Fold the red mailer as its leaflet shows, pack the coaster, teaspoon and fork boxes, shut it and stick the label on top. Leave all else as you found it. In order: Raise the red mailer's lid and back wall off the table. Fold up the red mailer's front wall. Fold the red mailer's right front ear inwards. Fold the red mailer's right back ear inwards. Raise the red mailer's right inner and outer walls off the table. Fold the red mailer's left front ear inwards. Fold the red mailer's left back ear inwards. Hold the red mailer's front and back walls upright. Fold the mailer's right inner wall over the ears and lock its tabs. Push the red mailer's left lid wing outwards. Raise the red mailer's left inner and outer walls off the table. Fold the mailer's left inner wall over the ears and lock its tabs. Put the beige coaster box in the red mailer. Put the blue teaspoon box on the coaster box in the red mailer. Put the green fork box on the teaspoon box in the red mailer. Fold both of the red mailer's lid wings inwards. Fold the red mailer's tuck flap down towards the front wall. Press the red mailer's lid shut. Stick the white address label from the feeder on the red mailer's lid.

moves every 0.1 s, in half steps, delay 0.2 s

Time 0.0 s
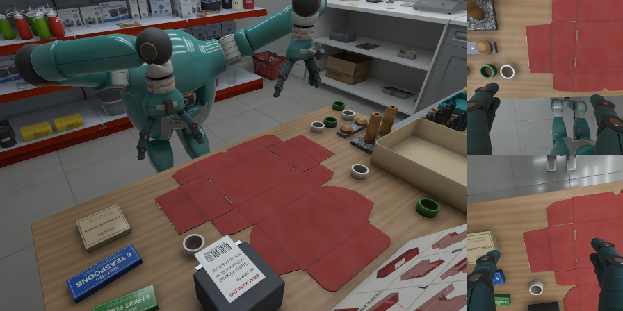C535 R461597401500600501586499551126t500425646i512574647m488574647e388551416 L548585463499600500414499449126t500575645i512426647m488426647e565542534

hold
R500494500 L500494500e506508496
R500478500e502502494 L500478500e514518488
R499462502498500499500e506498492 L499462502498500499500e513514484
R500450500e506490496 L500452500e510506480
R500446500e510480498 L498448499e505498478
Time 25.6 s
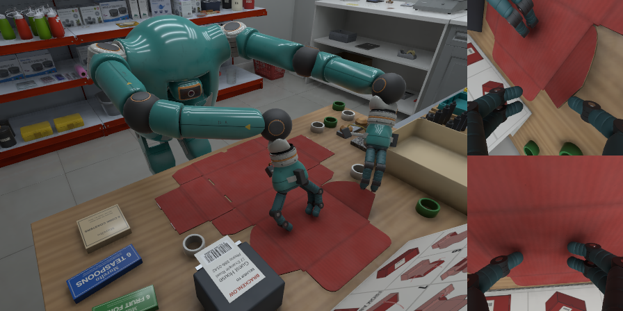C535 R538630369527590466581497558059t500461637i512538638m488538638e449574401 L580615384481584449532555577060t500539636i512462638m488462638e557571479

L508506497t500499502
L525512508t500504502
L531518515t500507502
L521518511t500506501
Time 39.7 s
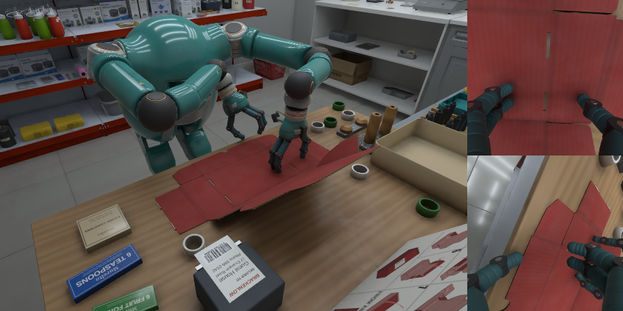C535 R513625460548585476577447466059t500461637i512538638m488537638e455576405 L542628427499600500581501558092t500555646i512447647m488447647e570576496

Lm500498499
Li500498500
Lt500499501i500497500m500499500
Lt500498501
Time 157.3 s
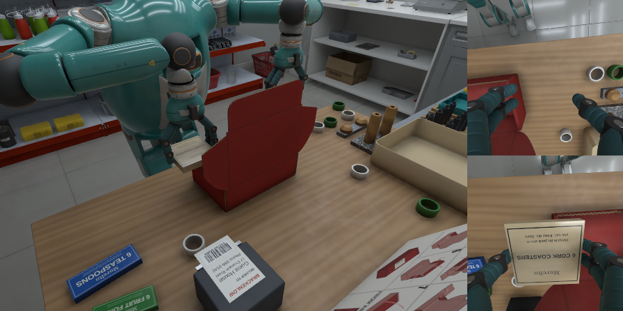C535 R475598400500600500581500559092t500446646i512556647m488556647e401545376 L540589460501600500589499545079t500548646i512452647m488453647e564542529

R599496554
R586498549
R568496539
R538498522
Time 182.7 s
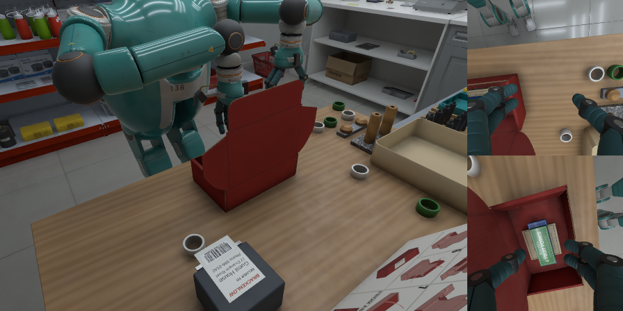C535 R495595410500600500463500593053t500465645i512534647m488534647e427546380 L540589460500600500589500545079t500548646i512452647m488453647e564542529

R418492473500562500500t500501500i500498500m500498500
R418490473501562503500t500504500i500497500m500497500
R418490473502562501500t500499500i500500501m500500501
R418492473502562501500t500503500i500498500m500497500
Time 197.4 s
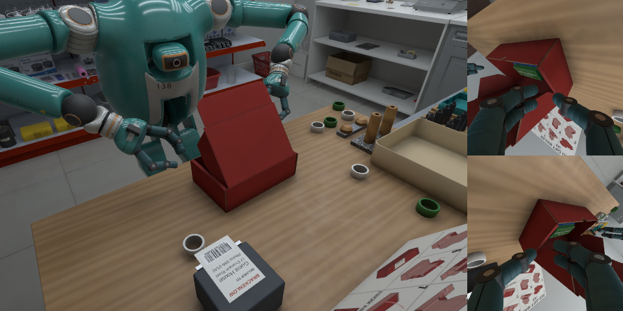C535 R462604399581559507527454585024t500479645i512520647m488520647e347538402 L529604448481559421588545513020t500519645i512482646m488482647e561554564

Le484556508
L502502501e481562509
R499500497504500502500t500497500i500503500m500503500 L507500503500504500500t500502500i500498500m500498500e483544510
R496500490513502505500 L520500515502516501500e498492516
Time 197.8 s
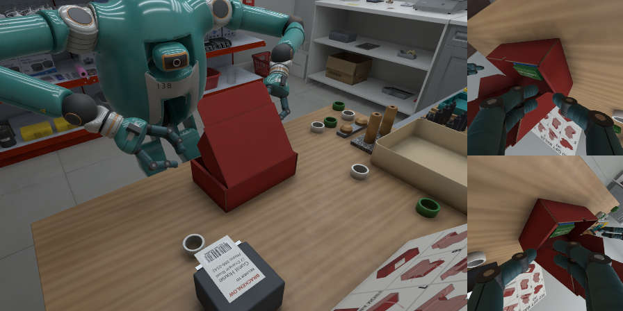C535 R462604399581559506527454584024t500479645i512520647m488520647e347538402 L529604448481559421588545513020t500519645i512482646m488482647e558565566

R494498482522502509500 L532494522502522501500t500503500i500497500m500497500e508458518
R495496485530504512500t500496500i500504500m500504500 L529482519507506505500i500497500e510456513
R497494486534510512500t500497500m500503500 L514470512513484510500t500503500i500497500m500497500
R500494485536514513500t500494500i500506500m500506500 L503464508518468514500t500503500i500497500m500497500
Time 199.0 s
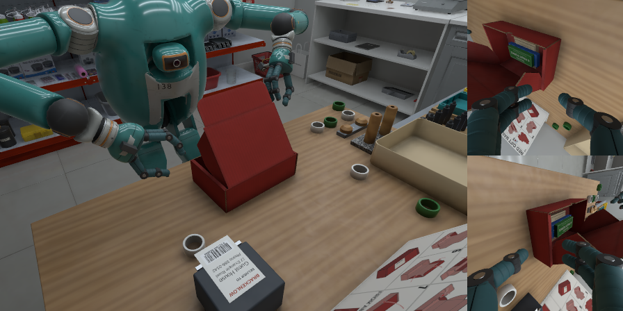C535 R461602392569566530556425535049t500466646i512533647m488533647e353542398 L535589454496575434563553557038t500528646i512473647m488473647e561556562

R501498487535516515500t500497500i500503500m500503500 L500464500518462514500t500503500m500497500
R501498487535514515500t500493500i500507500m500507500 L499464491519462512500t500503500i500497500m500497500
R504498486533514514500t500497500i500503500m500503500 L497464481521462513500t500503500i500497500m500497500
R504500486533514514500t500493500i500507500m500507500 L494464472521460513500t500503500i500497500m500497500
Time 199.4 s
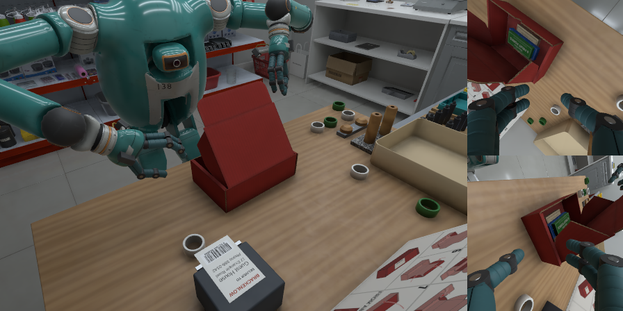C535 R461601389567563540566425507061t500460646i512539647m488538647e357544397 L535581455505584446538548579045t500532646i512469647m488470647e564553550

R505502487535514515500t500497500i500503500m500503500 L493464469521460513500t500503500i500497500m500497500
R508504490533514514500t500493500i500508500m500508500 L493464469521462513500t500503500i500497500m500497500
R512506492531514513500t500497500i500504500m500504500e521528496 L494464467519462512500t500503500i500497500m500497500e487450427
R513510495531514513500t500493500i500507499m500507500e522538498 L494464467519462512500t500503500i500497500m500497500e485432442
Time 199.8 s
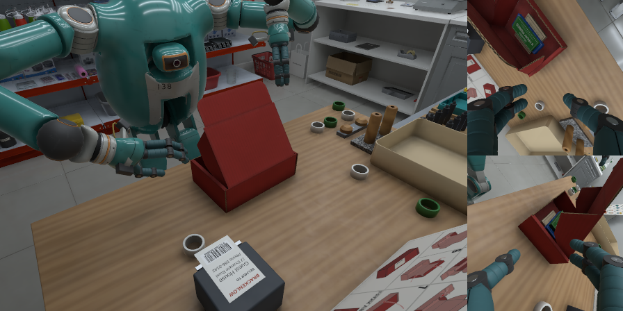C535 R462601387565558549573434482073t500454646i512544647m488544647e362547395 L534573450510592462508538592052t500535646i512466647m488466647e564549531

R517514496531514513500t500496500i500503499m500503500e524540499 L494464467518462514500t500503500i500497500m500497500e483428447
R519516497530514512500t500493500i500507500m500507500e527540498 L492466466518462514500t500503500i500497500m500497500e478432448
R520518498530514510500t500498500i500502500m500502500e526540500 L491468464519462512500t500503500i500497500m500497500e474436448
R521514496530512510500t500493500i500507500m500507500e528538501 L475474455513470510500m500497500e467440443
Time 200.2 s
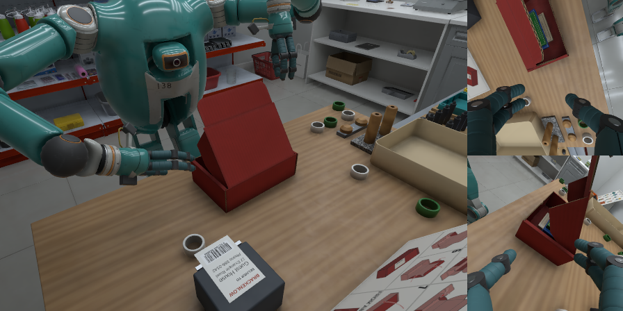C535 R465603386565552556576449459085t500448646i512551647m488550647e367554394 L533565443509597478478523595058t500538645i512463647m488463647e560536516

R520516498530512512500t500498500i500502500m500502500e530540501 L458490446510480506500t500502500i500497500m500497500e461458436
R520516498530514512500t500492500i500508500m500508500e526538504 L447500439507486505500i500498500e456466434
R521514496530514512500t500498500i500502500m500502500e527536507 L444502438503490503500t500502500i500498500m500498500e453472437
R519518497530512512500t500492500i500508500m500508500e527536507 L443506439503492503500e451488436
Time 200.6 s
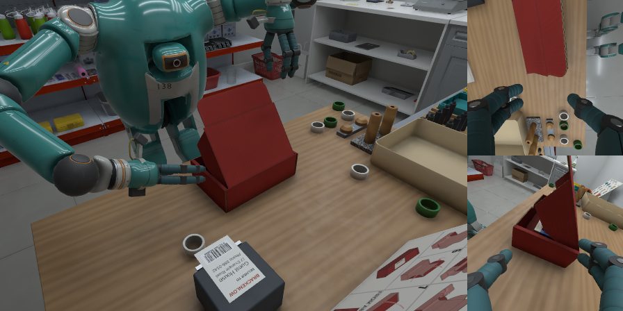C535 R469606385566545561575468443096t500443646i512556647m488556647e374562394 L527561434505600492455510589064t500541645i512460647m488460647e553524504

R520518500530512512500t500498499i500502499m500502499e527536509 L443506439504492502500t500502500i500498500m500498500
R520514498530514512500t500492499i500508499m500508499e526536511 L444506438504492502500
R520514498530514510500t500498500i500502500m500502500e526534511 L444504438501492503500t500502500i500498500m500498500
R520518498530514510500t500495501i500508500m500508500e528532511 L441506439501492503500
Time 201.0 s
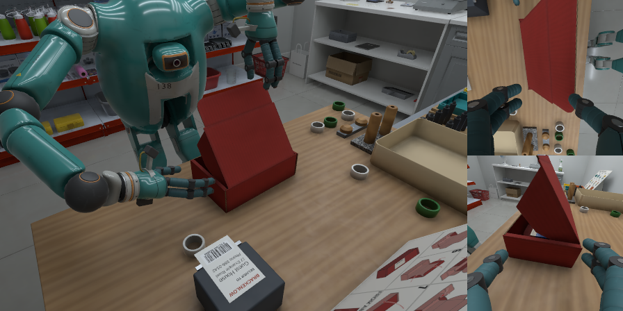C535 R474610385568537564571489430109t500436646i512562647m488562647e380570396 L515561420503600496448505585068t500543645i512458647m488458647e542521489

R520518498530512512500t500499500i500501500m500501500e528532511 L441506439503492503500t500502500i500498500m500498500
R519514497530512512500t500494501i500507500m500507500e527528513 L444504438503492503500
R518516499530512512500t500494500e524528514 L447508441504492502500
R513506499518508508500t500494500m500505500e515516511 L464502461
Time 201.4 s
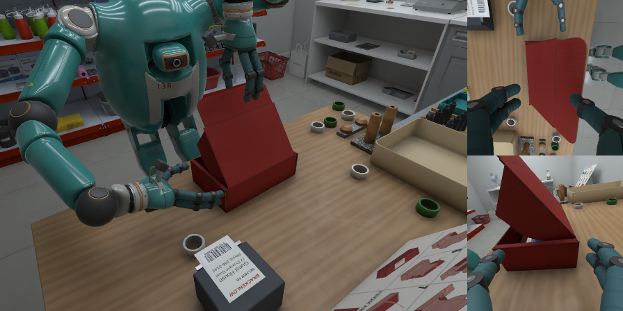C535 R478613384571528564564512424120t500432646i512569647m488569647e386577398 L502562407501600498443502582071t500545645i512457647m488456647e527520476

hold
R502500501500502500500
L502500501
hold
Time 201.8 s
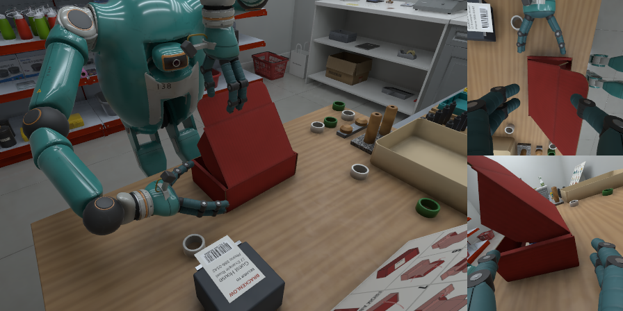C535 R481615384574523564558527423126t500425646i512574647m488574647e390581400 L494563398500600501440500580073t500545645i512456647m488456647e513520469

hold
hold
R509500510504506495500 L499506502
R518502520509510489500 L498512504
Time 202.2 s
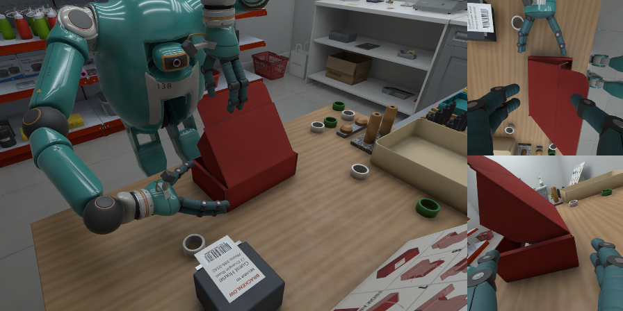C535 R481615384574523563557527423126t500424646i512574647m488574647e389581400 L495563398500600500440500580073t500545645i512456647m488456647e513520469

R520504526510512487500 L498516506
R520502526508514486500e478544528 L498514506500498500500t500499500i500501500
R520502526507518488500e471546533 L497512503m500501500
R520502526506522490500 L497514503
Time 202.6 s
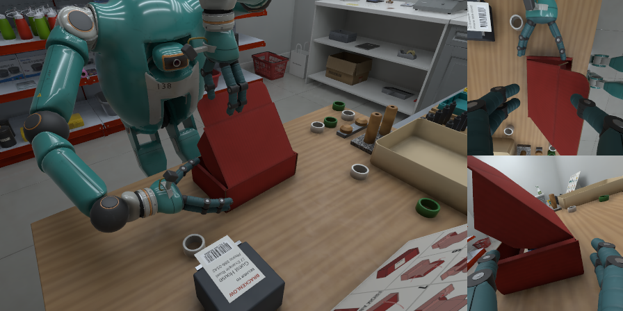C535 R484615387579516559554527421126t500424646i512574647m488574647e386586403 L494565399500600500440500580073t500545645i512456647m488456647e515522469

R517500522504522491500 L496514505t500496500i500503500m500503500
R513502521503520493500 L497516507t500494500i500504500m500504500
R508500512 L493518512t500496500i500503500m500503500
L485520520t500501500i500499500m500499500
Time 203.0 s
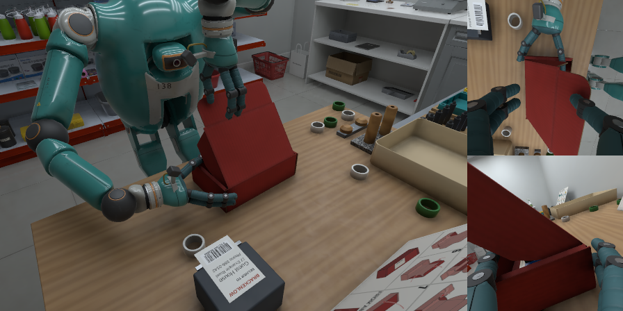C535 R488615392588507547544527414126t500424646i512574647m488574647e380595409 L494568400500600500440500580070t500544645i512457647m488457647e516523469

L482522523t500505500i500497500m500497500
R500500500 L482526523
L484528522t500507500i500496500m500497500
L485532520t500507500i500498500
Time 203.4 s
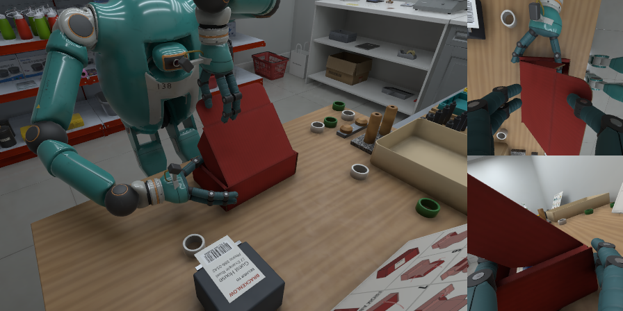C535 R489615394590505543540527412126t500424646i512574647m488575646e378597411 L491573403500600500440500580066t500541645i512458647m488458647e520526471

Rt500501499 L487536516t500507500
L489540515t500504500i500501500m500501500
L494546510500500500500m500501500
R501494498504500502500m500498501 L495546507498498499500t500497501i500503500m500503500
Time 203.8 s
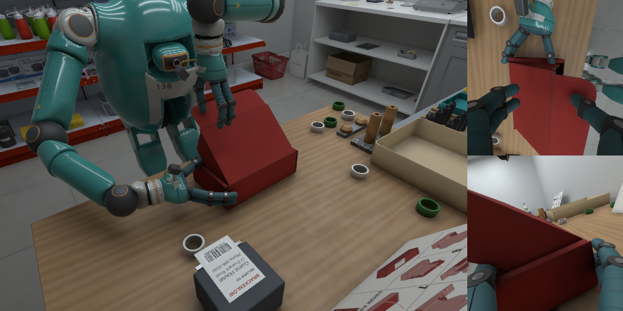C535 R489616394590505543540526412126t500424646i512574647m488576646e378597412 L488579408500600500440500580074t500547645i512455647m488455647e524529472

Rm500497501 L496542505490500494500t500495501i500503500e514510508
L498534506482500486500t500489500i500507500m500507500
L499524502480500485500t500484499i500512499m500512499
L502520501484500487500t500485498i500513498m500513498
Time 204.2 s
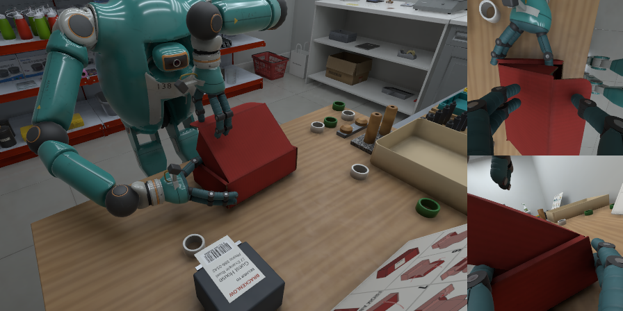C535 R489615394590504542540525412126t500425645i512574647m488576646e378597412 L486587409501600498439502579071t500545645i512457647m488457647e526533473

Rm500496501 L503516497486500488500t500504501i500498500m500498500
Rt500499501m500494502 L503512497486500488500i500495501m500495501
L503510499485500489500t500511502
Rm500493503 L503510499485500489500i500500501m500501500
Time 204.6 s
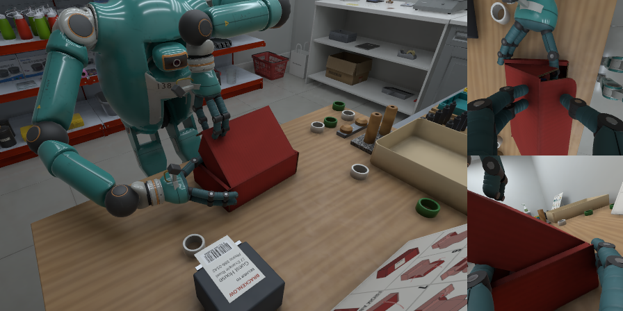C535 R489615393590504543540526412126t500425645i512574647m488577645e378597412 L486590409511598486440517578045t500530644i512468646m488468646e528533474

L503512499487500490500t500503501i500501500m500501500
Rt500502501m500492503 L503510497487500490500t500498501i500503500m500503500
Rm500491503 L502510496487500490500t500496500m500503500
Rt500503501m500491504 L502508496489500491500t500494499i500504499m500504499
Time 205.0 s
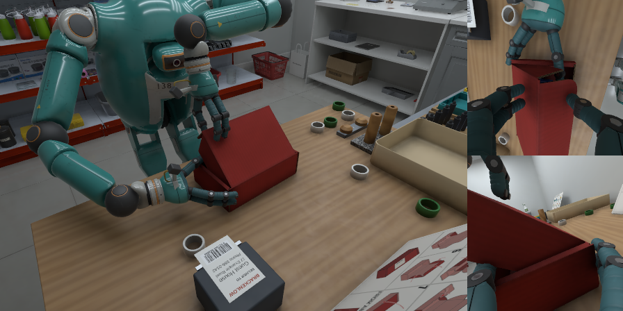C535 R489615394590504543540526412126t500423645i512574647m488577645e378597412 L487591409517596477442529576059t500539645i512463647m488464647e529532475

Rm500491504 L503508497490500492500
Rt500503500m500490504 L503506497489500491500
L503506497489500491500
Rm500489504 L503506497490500492500
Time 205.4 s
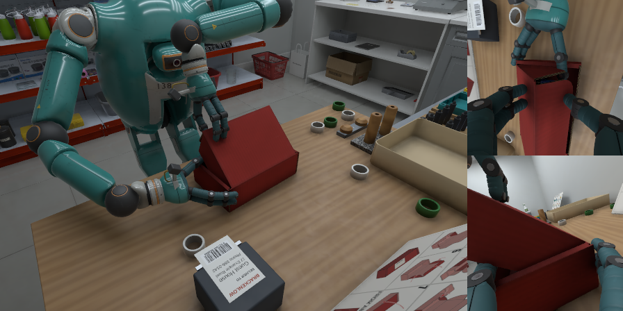C535 R489615393590504543540526412126t500425646i512574647m488576646e378597411 L487592409523592469444538573050t500534645i512467646m488467646e529532475

L502506496492500494500
L502504496492498494500
Rt500499500m500489504 L503504497
L503502497497500497500
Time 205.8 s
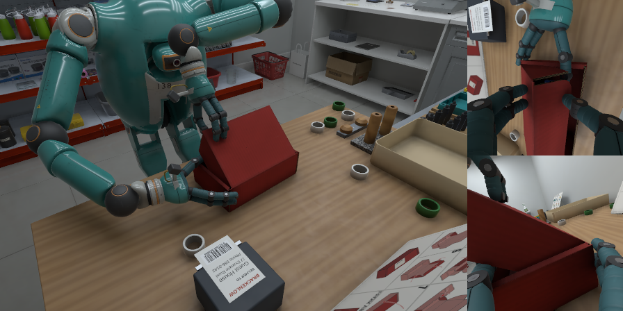C535 R489615393590505542540526412126t500427646i512574647m488575646e378597411 L487593408528589463446546571048t500533644i512467646m488468646e529532475

hold
Rm500489504
hold
hold
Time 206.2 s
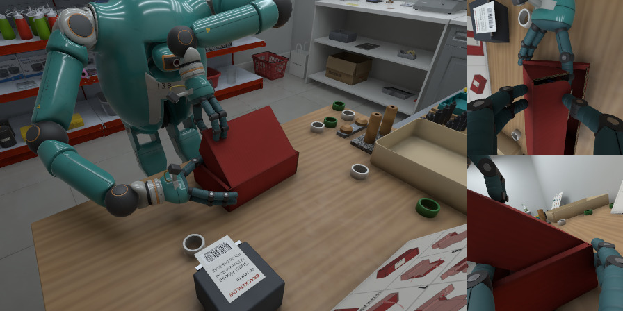C535 R489615393590505542540526412126t500425645i512574647m488575646e378597411 L487593408529587461447549569048t500533644i512468646m488468646e529532475

Rm500488504
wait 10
Rt500500501
hold
Rt500501501 Lt500496500i500504500m500504500
hold
R499502502501496503500t500503501 L503502497
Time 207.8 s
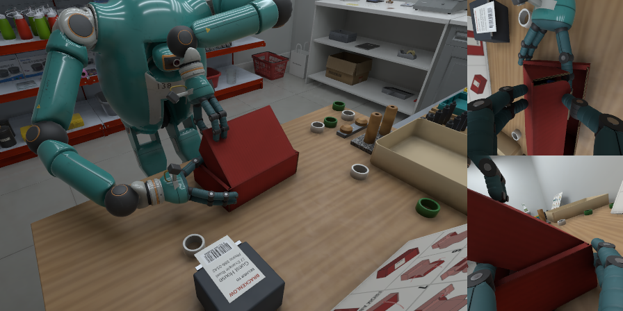C535 R489615393590505542540526412126t500423645i512574647m488574646e378597411 L487593408529587461447549569048t500533644i512468646m488468646e529532475

R497500497497484507500 L508502497500498500500
R494500493493474512500 L512504498500496500500
R494500489492470514500t500502500 L512504498
R494498489492470514500 L506504500e500494500
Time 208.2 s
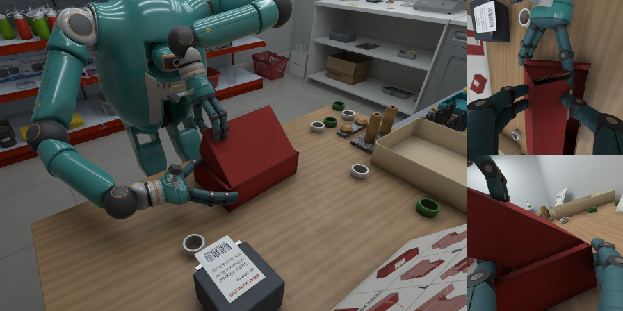C535 R489615393587508549546526415126t500425646i512574647m488573647e380595410 L488593408529587461446549569045t500532644i512469646m488470646e529532475

R494498489490468513500t500500499m500493502 L503508503497500497500
R494500489490468513500m500495501 L500512504494500493500t500496500i500503500m500503500
R496498488490470513500t500498500m500497501 L498518506490498492500
R496498490493474512500m500499500 L496522509489498491500
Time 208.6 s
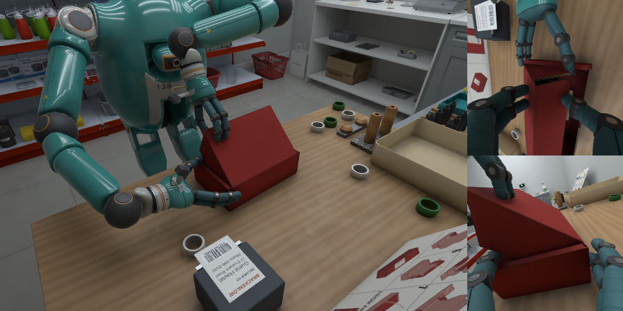C535 R487615391572519567562526426126t500426646i512574647m488568649e392587403 L488594409531586460447551568044t500531644i512470646m488470646e529532475

Rm500500501 L495524511489500491500m500503500
R498500499499496502500m500501500 L494528510489500491500
Rm500501500 L492528510490500492500
Rm500501499 L494524508494500493500
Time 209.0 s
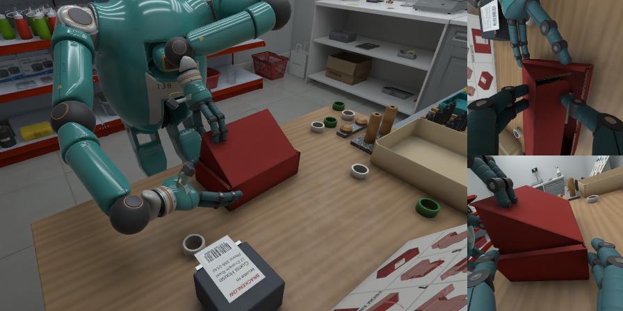C535 R486615390560526576570527435126t500425646i512574647m488569649e406578401 L487598411536581453450559563044t500531645i512470646m488470646e528534474

Rm500502499 L496520505500500500500
Rm500503499 L497518503505500504500
Rm500503499
L501504498
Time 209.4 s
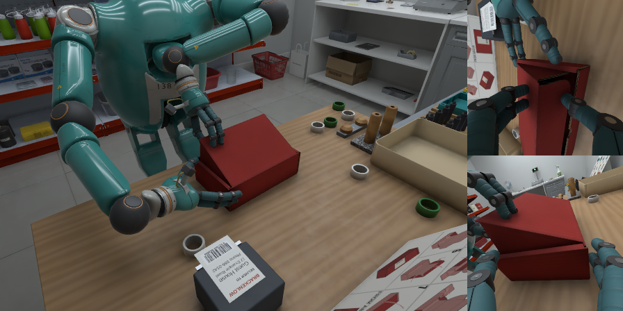C535 R486615390560526576571527435126t500425646i512574647m488571648e406578401 L485603413538578451451562561045t500531645i512470646m488470646e527537473

hold
hold
L501506498512500507500
L499508502521500513500
L498508504513500510500e503498503
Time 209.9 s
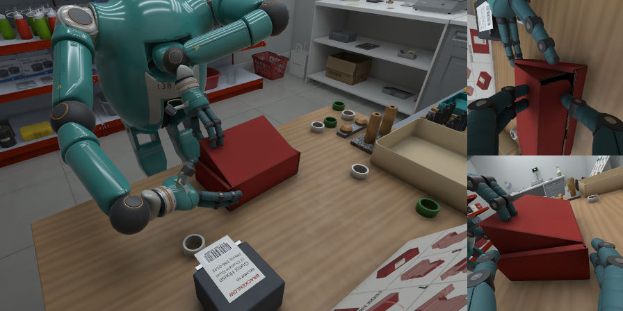C535 R486615390560526576571527435126t500425646i512574647m488573647e406578401 L485603413537580452451560563045t500531645i512470646m488470646e527537473

L494510508i500502500
L490510513508500506500t500501500i500501500m500501500
L487514516516500513500t500503500i500499500m500499500
L490516513518500514500t500504500i500498500m500498500
